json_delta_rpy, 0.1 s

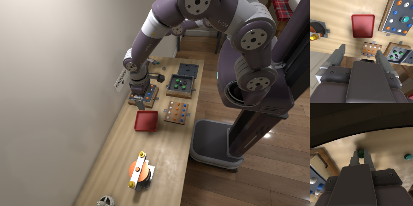R 612 -140 23, 1 0 -100, -1 -100 0, 19. L 457 238 244, 0 0 -100, 0 -100 0, 94. Base. Camera 226 624 800, 26 -54 -80, -95 -27 -12

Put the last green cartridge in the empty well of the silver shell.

{"right": {"position": {"x": -1.9, "y": 0.9, "z": 7.0}, "grip": 0.00}}
